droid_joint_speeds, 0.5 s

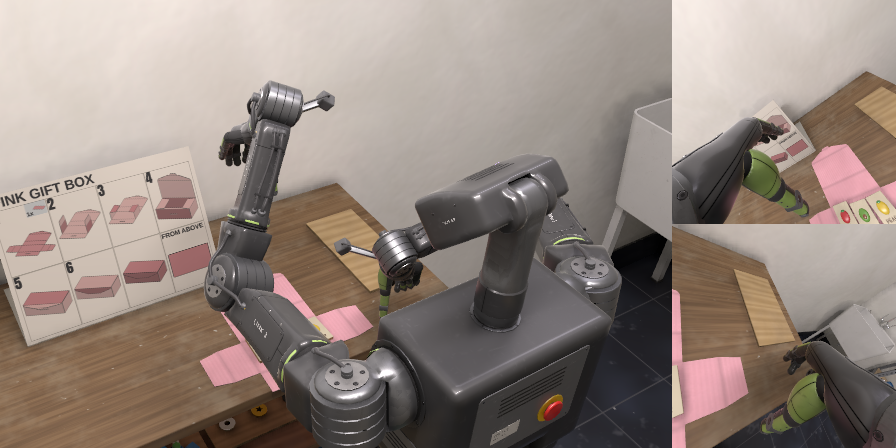R joints 84 33 -100 119 54 -107 134, 428 -156 80, -1 1 -100, 66 -75 -2, 81, tips 15 -6 124, 21 101 125, 6 80 121, -10 40 66, -22 39 59. L joints 81 1 -30 78 24 -115 33, 587 59 355, 0 0 -100, -100 0 0, 96, tips 15 12 123, 21 -106 124, 4 -106 125, -13 -107 122, -28 -104 102. Torso joints 451. Base. Camera -503 637 1166, 66 -46 -60, -54 -84 5

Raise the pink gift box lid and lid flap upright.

[0.00, 0.00, 0.00, 0.00, 0.00, 0.00, 0.00, 0.26, 0.000, -0.007, -0.001, -0.007, 0.006, -0.001, 0.002, -0.038, -0.068, 0.000, 0.000, 0.000, 0.000, 0.000, 0.000, 0.00, 0.00, 0.00, 0.00, 0.00, 0.00, 0.00, 0.00, 0.000, 0.000, 0.000, 0.000, 0.000, 0.000, 0.000, 0.000, 0.000, 0.000, 0.000, 0.000, 0.000, 0.000, 0.000, 0.000, 0.000, 0.000, 0.000]
